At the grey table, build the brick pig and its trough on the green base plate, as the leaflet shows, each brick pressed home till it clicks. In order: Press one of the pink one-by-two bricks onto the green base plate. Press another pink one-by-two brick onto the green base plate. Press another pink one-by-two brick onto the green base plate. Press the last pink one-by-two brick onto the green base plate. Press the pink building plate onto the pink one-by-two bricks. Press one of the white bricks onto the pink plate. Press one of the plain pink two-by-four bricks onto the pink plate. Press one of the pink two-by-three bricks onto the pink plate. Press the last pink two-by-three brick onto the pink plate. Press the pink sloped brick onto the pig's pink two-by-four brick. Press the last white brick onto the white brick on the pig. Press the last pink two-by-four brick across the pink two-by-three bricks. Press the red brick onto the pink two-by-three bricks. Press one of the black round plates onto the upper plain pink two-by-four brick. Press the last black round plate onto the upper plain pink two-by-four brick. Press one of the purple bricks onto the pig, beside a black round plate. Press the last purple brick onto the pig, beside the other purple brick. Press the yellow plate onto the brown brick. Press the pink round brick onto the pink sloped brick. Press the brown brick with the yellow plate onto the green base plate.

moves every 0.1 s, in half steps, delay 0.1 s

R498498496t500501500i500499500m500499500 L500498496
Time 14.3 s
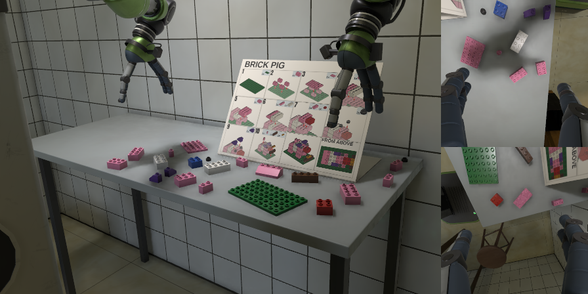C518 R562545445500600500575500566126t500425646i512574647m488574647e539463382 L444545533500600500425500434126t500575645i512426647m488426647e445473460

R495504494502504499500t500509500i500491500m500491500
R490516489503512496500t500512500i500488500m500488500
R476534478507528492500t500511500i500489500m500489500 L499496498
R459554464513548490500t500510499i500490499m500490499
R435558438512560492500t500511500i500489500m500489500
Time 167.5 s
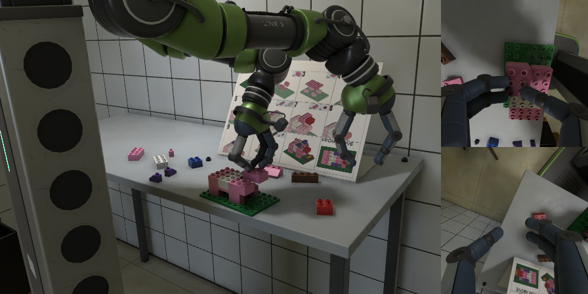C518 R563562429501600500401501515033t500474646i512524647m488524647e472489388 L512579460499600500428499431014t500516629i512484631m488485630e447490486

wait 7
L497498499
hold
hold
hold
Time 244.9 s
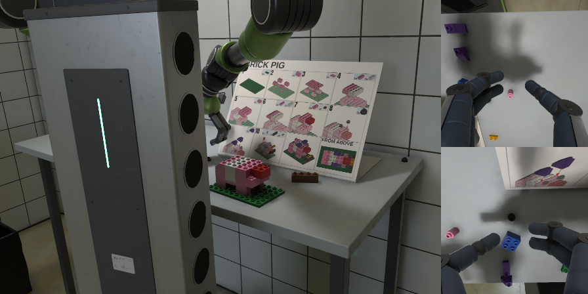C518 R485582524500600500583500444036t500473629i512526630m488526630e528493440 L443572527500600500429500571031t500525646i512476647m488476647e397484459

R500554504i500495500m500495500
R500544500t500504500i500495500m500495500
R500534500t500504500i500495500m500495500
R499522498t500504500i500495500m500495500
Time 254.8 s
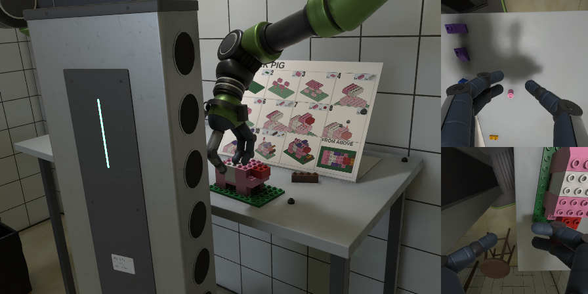C518 R500571443505600495553501585044t500469630i512530631m488531631e564478408 L443572526500600500429500571031t500525646i512476647m488476647e397484459

R494524459501406502500
R511526466499406503500
R527526483499406503500
R539524497499404503500
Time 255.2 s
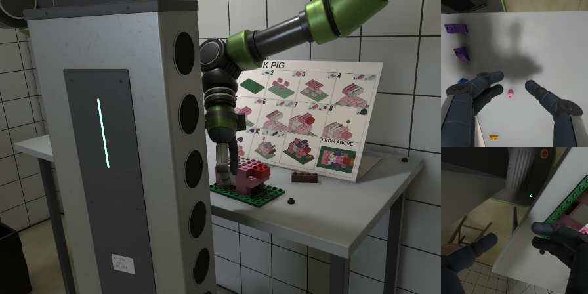C518 R499575436505600499502501600044t500469630i512530631m488531631e568481426 L443572527500600500429500571031t500525646i512476647m488476647e397484459

R545520512499404503500
R549518519498404501500
R550514523498404501500
R549512525498404501500
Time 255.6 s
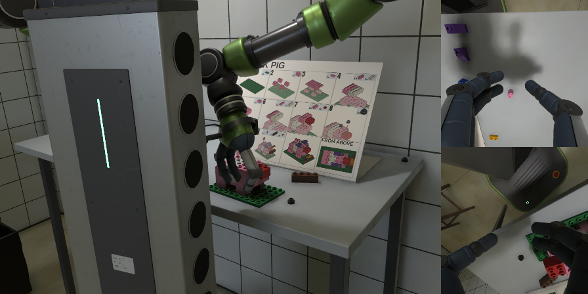C518 R505578437503600501451501587044t500469630i512530631m488531631e568482430 L443572526500600500429500571031t500525646i512476647m488476647e397484459

R550512527498404501500
R551512529500406500500
R552512531500404500500
R553512533500404500500
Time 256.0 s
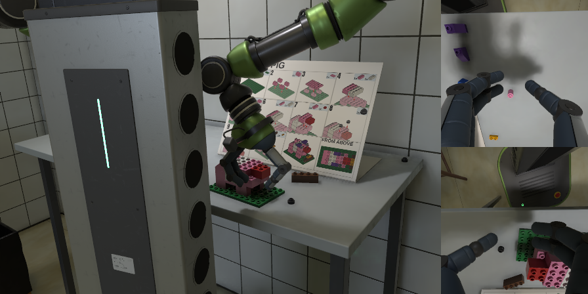C518 R513580441501600501414501551044t500469630i512530631m488531631e570482432 L443572526500600500429500571031t500525646i512476647m488476647e397484459

R556512535498404501500
R557512537498406501500
R559512536498410501500
R557512537499416498500
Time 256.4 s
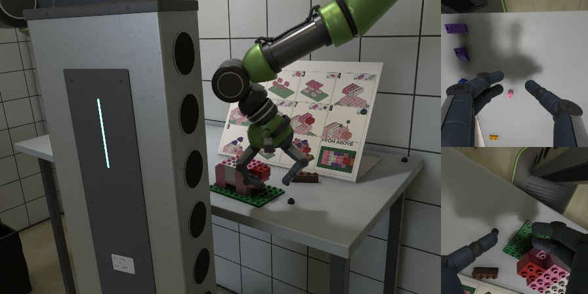C518 R522582447500600501400500500044t500469630i512530631m488531631e575479433 L443572527500600500429500571031t500525646i512476647m488476647e397484459

R550510532499432498500
R538506524500450500500
R524504513500470500500
hold
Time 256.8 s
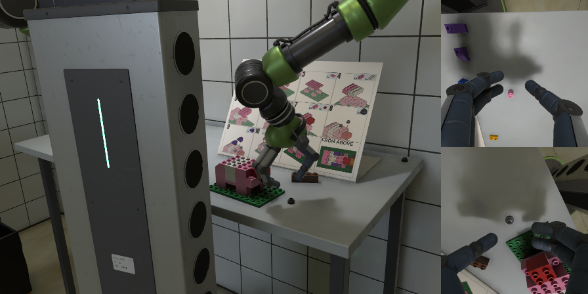C518 R530584452500600500408500461044t500469630i512530631m488531631e580475429 L443572526500600500429500571031t500525646i512476647m488476647e397484459

R504500503502494499500
hold
hold
hold
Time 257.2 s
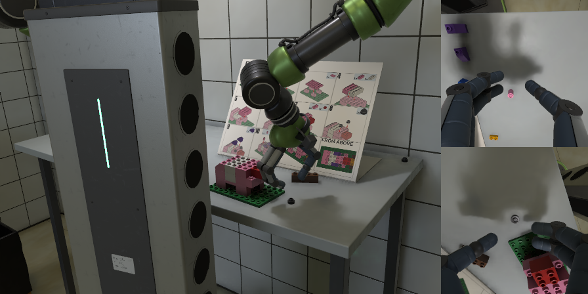C518 R532584453500600500411500454044t500469630i512530631m488531631e581474429 L443572526500600500429500571031t500525646i512476647m488476647e397484459

hold
hold
R498500501
R496500502
hold
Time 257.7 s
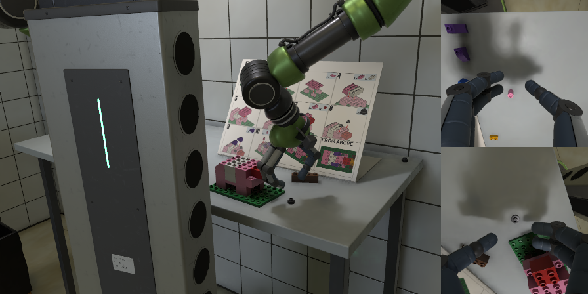C518 R532584453500600500411500454044t500469630i512530631m488531631e581474429 L443572526500600500429500571031t500525646i512476647m488476647e397484459

R496500500
hold
hold
hold
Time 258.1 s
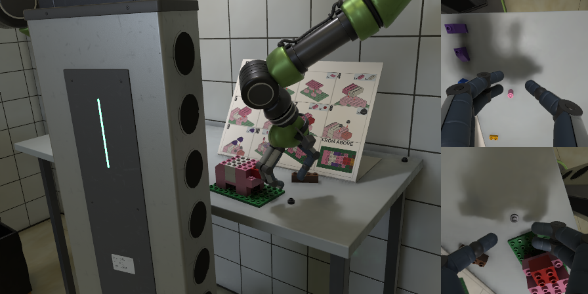C518 R531585453500600500411500454044t500469630i512530631m488531631e581475429 L443572526500600500429500571031t500525646i512476647m488476647e397484459

R499506498t500503500i500497500m500497500
R501512497t500505500i500495500m500495500
R501526497t500505500i500495500m500495500
R501536497t500505500i500495500m500495500
R499540498t500505500i500495500m500495500
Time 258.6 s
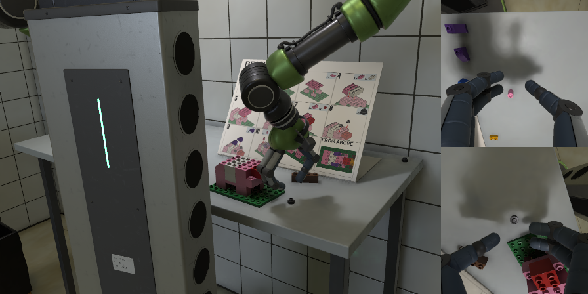C518 R532586453500600500411500454037t500473630i512526631m488527631e580475430 L443572526500600500429500571031t500525646i512476647m488476647e397484459

R499538498t500505500i500495500m500495500
R499532498t500505500i500495500m500495500
R499524498t500505500i500495500m500495500
Rt500505500i500495500m500495500
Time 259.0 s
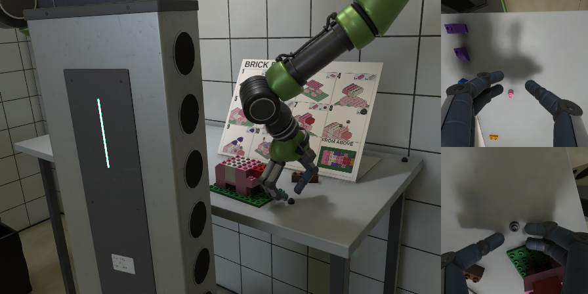C518 R532592453500600500411500454025t500478630i512521631m488521631e577478432 L443572526500600500429500571031t500525646i512476647m488476647e397484459

R500506500t500505500i500495500m500495500
R500502500t500505500i500495500m500495500
Rt500505500i500495500m500495500
Rt500505500i500495500m500495500
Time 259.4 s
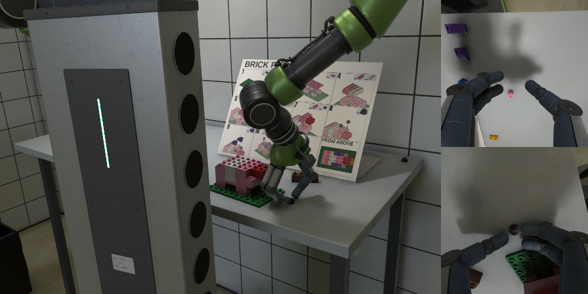C518 R532594453500600500411500454014t500484630i512515631m488516631e576478432 L443572526500600500429500571031t500525646i512476647m488476647e397484459

Rt500505500i500495500m500495500
Rt500505500i500495500m500495500
Rt500501500i500500499m500495500
Rt500500499i500500499m500495500
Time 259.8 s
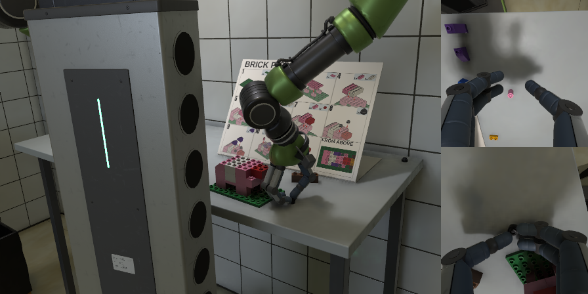C518 R532594453500600500411500454005t500489630i512512632m488510631e576478432 L443572526500600500429500571031t500525646i512476647m488476647e397484459

Rt500503498i500497498m500499499
Rt500505497i500495498m500499498
Rt500508496i500493497m500498497
Ri500492497m500497498
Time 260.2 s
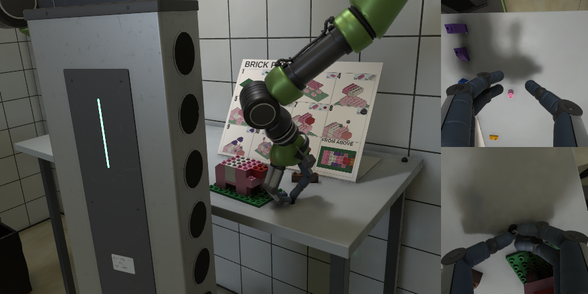C518 R532594453500600500411500454003t500489630i512512631m488506630e576478432 L443572526500600500429500571031t500525646i512476647m488476647e397484459

Ri500492496
hold
hold
R500490500i500491496
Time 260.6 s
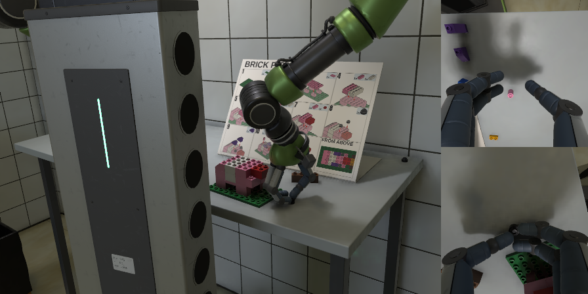C518 R532594453500600500411500454001t500490630i512513632m488504628e576478432 L443572526500600500429500571031t500525646i512476647m488476647e397484459

R500478500
R500458500500496500500
R498438501500492500500
R496410502498480501500
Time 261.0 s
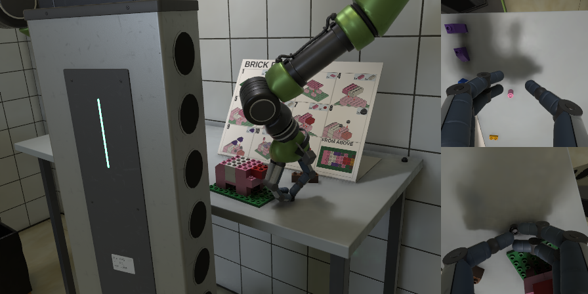C518 R532591453500600500411500454001t500491629i512514633m488504628e578477432 L443572526500600500429500571031t500525646i512476647m488476647e397484459

R497384504498470501500
R491362509497460504500t500505497i500490494
R485358516497454504500
R472386529497456504500
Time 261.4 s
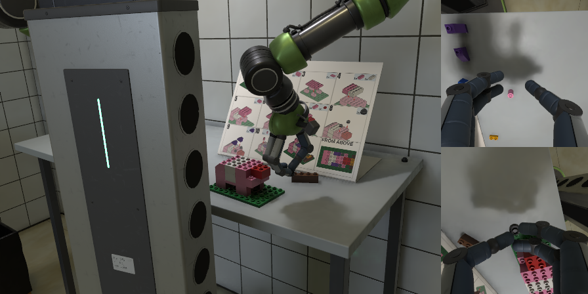C518 R531575453499600499418499442001t500491629i512514633m488504628e587470435 L443572526500600500429500571031t500525646i512476647m488476647e397484459

R461422540498460501500
R453452551500464500500
R449488557500466500500
R446528563500464500500
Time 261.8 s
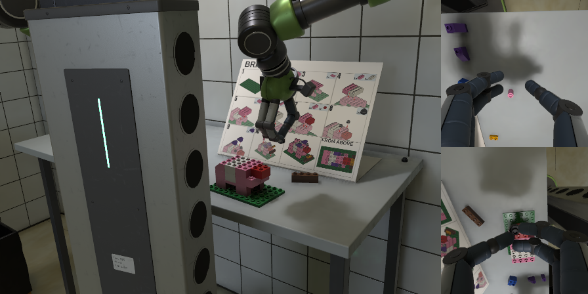C518 R526560458498600497434496425001t500491629i512513632m488504628e588467419 L443572527500600500429500571031t500525646i512476647m488476647e397484459

R451554561500468500500
R461560549500474500500
R472554535500482500500
R482546522501488502500
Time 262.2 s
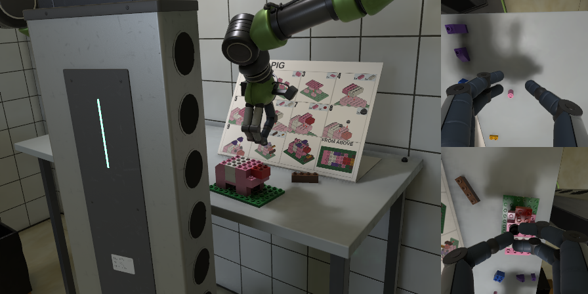C518 R518566467499600496448496415001t500491629i512513632m488504628e574474410 L443572526500600500429500571031t500525646i512476647m488476647e397484459

R488540512501492502500
R494534507i500489493
R497524504
hold
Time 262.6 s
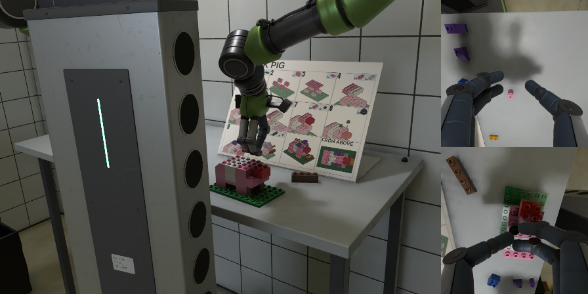C518 R515573470499600496453496412001t500491629i512513632m488504628e569477411 L443572526500600500429500571031t500525646i512476647m488476647e397484459

hold
hold
hold
R500504500
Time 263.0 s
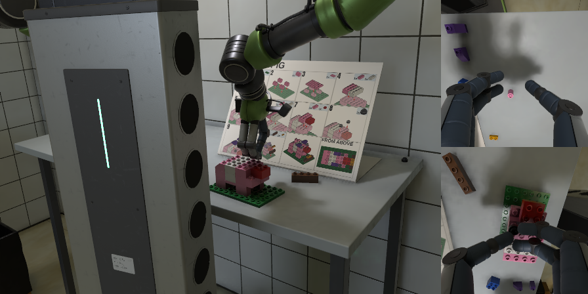C518 R515574470499600496453496412001t500490630i512513632m488504628e568477411 L443572526500600500429500571031t500525646i512476647m488476647e397484459

R500506500
R500508500
hold
R499504498
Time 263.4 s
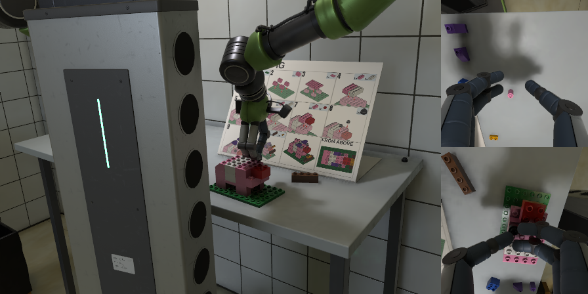C518 R515575470499600496453496412001t500490630i512513632m488504628e568477411 L443572526500600500429500571031t500525646i512476647m488476647e397484459

R499504498
hold
hold
R500502500
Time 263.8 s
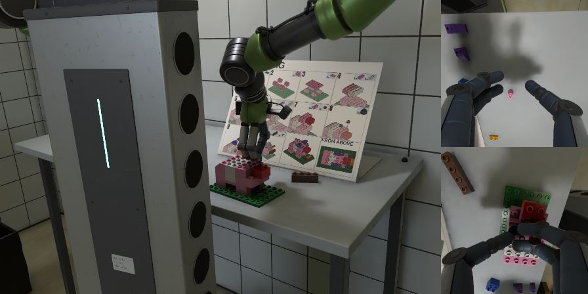C518 R515576470499600496453496412001t500490630i512513631m488504628e568478411 L443572526500600500429500571031t500525646i512476647m488476647e397484459

hold
hold
hold
R500508500504500500500
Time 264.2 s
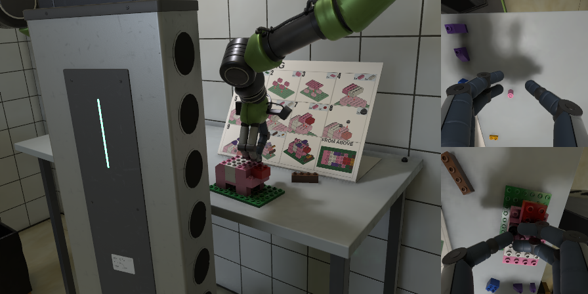C518 R515576470499600496453496412001t500490630i512513631m488504628e567478411 L443572526500600500429500571031t500525646i512476647m488476647e397484459

R499514498506500499500
R501518497
R500516500
hold
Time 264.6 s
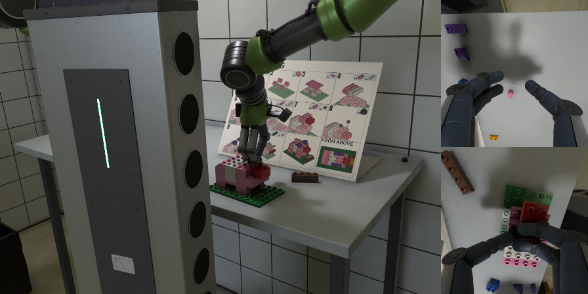C518 R515577470499600499453498412001t500490629i512513631m488504628e569478413 L443572526500600500429500571031t500525646i512476647m488476647e397484459

hold
R499512498t500505499i500490496
hold
R499506498t500507497i500491498
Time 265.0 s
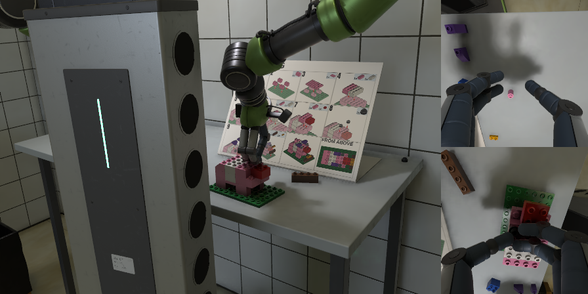C518 R515577470499600499453499412001t500490629i512513630m488504628e569478414 L443572526500600500429500571031t500525646i512476647m488476647e397484459

R499502498
hold
R499502498
hold
hold
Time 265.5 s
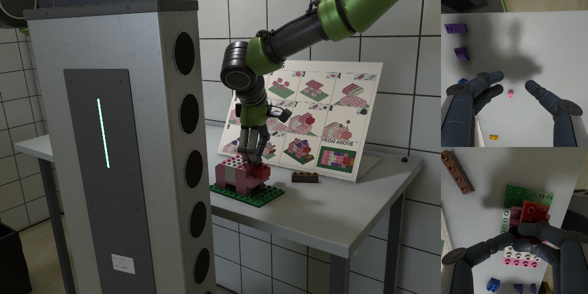C518 R515577470499600499453498412001t500490629i512513631m488504628e569478414 L443572526500600500429500571031t500525646i512476647m488476647e397484459

R500500500t500506497i500494498
R500498500t500502499i500498499
R500496500t500499500i500501500m500501500
R500494500t500497500i500502500m500502500
R500486500t500496500i500504500m500504500
R500480500t500492500i500508500m500511501
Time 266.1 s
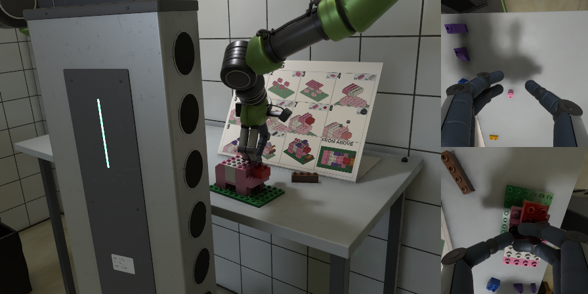C518 R515577470499600499453498412003t500489629i512514631m488504628e569477413 L443572526500600500429500571031t500525646i512476647m488476647e397484459

R503472501500502500500t500485500i500515500m500516502
R510468502500508500500t500483500i500516500m500521502
R529468511499528498500t500487500i500510499m500517501
R552474517501550497500m500511501
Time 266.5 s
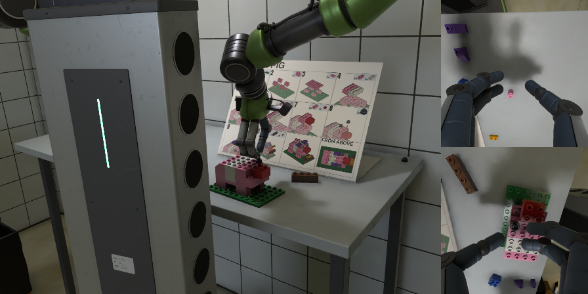C518 R516573470499600499452498412030t500475630i512527631m488519630e570476412 L443572526500600500429500571031t500525646i512476647m488476647e397484459

R572482526501574497500
R581490531504586498500
R583498532504594498500m500501500
R582502530503596496500
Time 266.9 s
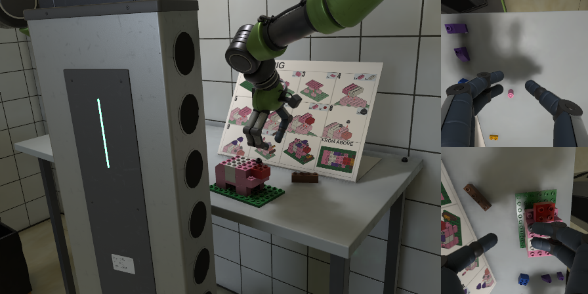C518 R525569474499600500426499433044t500469630i512531630m488530631e557476399 L443572526500600500429500571031t500525646i512476647m488476647e397484459

R582504528503598496500
R581506526504598498500
R579506523504598498500
R577504517504598498500
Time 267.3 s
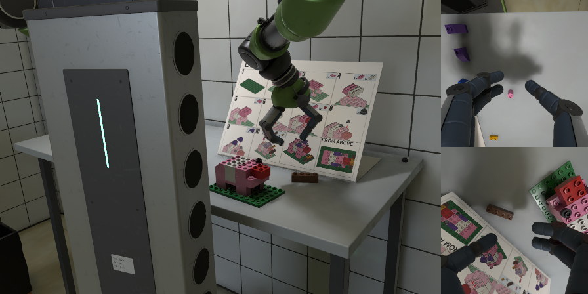C518 R538570479500600502402500480045t500468630i512531630m488530631e535480397 L443572526500600500429500571031t500525646i512476647m488476647e397484459

R575502509504598498500
R574500503504598498500
R573500496504598500500
R571498491504598500500
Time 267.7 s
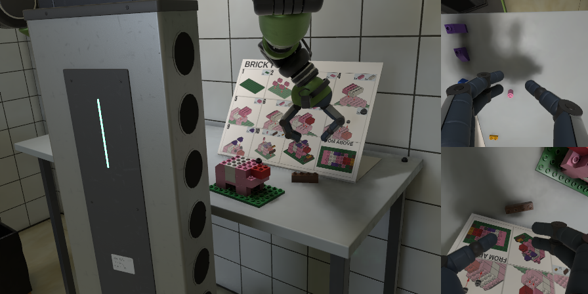C518 R550570481501600504406500534045t500468630i512531630m488530631e522485405 L443572526500600500429500571031t500525646i512476647m488476647e397484459

R567496484505596502500
R564496477505596502500
R561494469505596502500
R558492464505596502500
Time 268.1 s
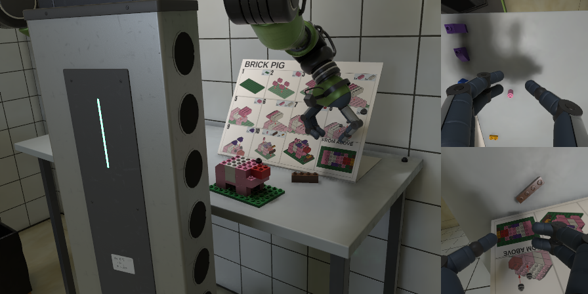C518 R561570479502600506437497578045t500468630i512531630m488530631e515488415 L443572527500600500429500571031t500525646i512476647m488476647e397484459

R553492457507598501500
R550492456509596500500
R548494456513596499500
R550494456514596498500
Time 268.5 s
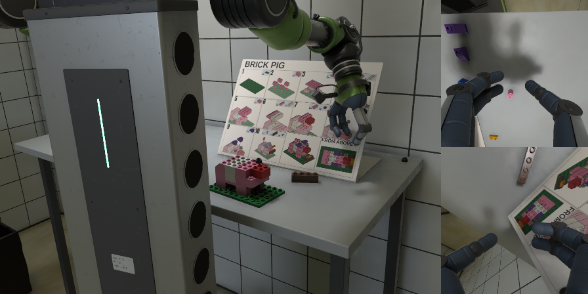C518 R570569474505600508486493599045t500468630i512531630m488530631e511489423 L443572527500600500429500571031t500525646i512476647m488476647e397484459

R553498462516596497500
R555504467515596499500
R559510475514596502500
R563514484515596504500
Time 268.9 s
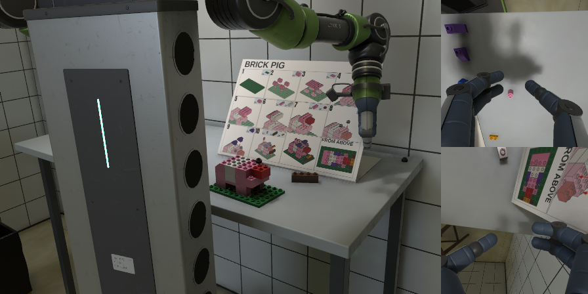C518 R579569468511599512538484591045t500468630i512531630m488530631e510490430 L443572526500600500429500571031t500525646i512476647m488476647e397484459

R563520493517596508500
R563524502518594509500
R560528510517594512500
R556532516518594514500
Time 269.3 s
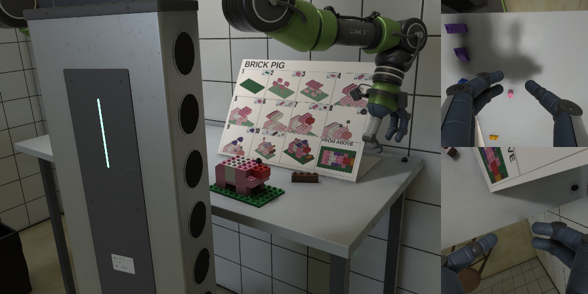C518 R589572466515598514579479557045t500468630i512531630m488530631e517492438 L443572527500600500429500571031t500525646i512476647m488476647e397484459

R553534524516594515500
R549534530515594517500
R548532537512594521500
R546530542512594525500
